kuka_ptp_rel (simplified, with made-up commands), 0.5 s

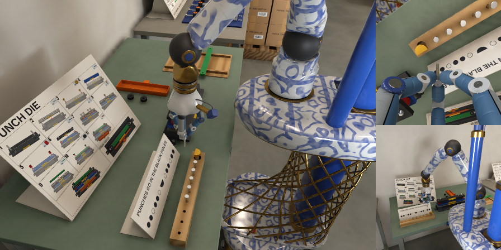R joints -71 26 -34 116 22 43 -6, 359 276 979, 1 1 -100, 87 49 1, 6, tips 0 -11 146, 9 5 146, -10 6 146. Torso joints 593. Base. Camera 233 854 1530, 15 -73 -66, -98 -20 0

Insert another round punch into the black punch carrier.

PTP_REL {A1 10.44, A2 -7.75, A3 -5.12, A4 8.98, A5 -3.45, A6 -1.95, A7 -14.66}
GRIP(0.0)
SET_thumb({thumb_x 0.0, thumb_y -1.1, thumb_z 0.9})
SET_index({index_x -1.0, index_y 0.6, index_z -0.3})
